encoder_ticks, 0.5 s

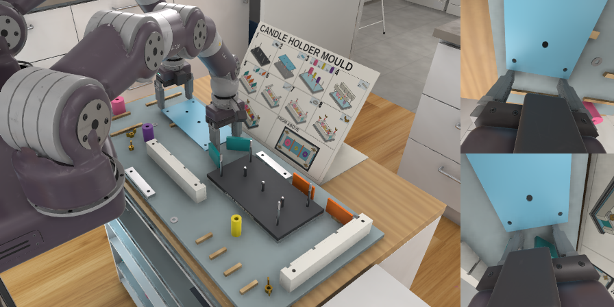R joints -31 80 9 45 -1 46 -58, 517 85 24, 0 -2 -100, 100 1 0, 60. L joints 18 63 22 63 -8 31 -101, 516 352 35, 0 7 -100, -100 0 0, 90. Torso joints 816. Base. Camera -27 -658 687, 48 64 -61, 80 -60 0
1692,2957,2155,2564,2035,2568,1386,60,2250,2770,2294,2760,1959,2404,900,90,816,0,0,2048

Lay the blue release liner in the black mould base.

1688,2928,2161,2584,2048,2565,1377,60,2246,2736,2299,2787,1978,2408,889,90,816,0,0,2048
